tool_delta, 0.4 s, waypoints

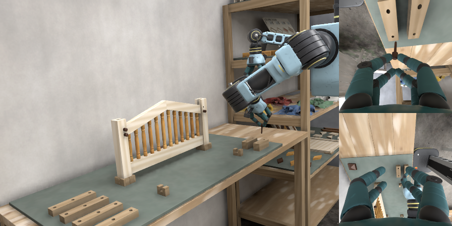R 425 168 1611, 1 100 -1, 69 -2 -72, 40, tips 18 -28 131, 19 28 131, -19 28 131, -19 -28 130. L 418 350 1493, 40 84 37, -64 -4 77, 8, tips 18 11 131, 19 -14 131, -19 -6 130, -19 6 130. Base. Camera 485, -1 18 98, 100 8 0

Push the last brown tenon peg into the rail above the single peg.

R500500500500500500501t500500500i500500500m500500500r500500500 L517519471496522528492t500493497i500512495m500510495r500490495 B500500500
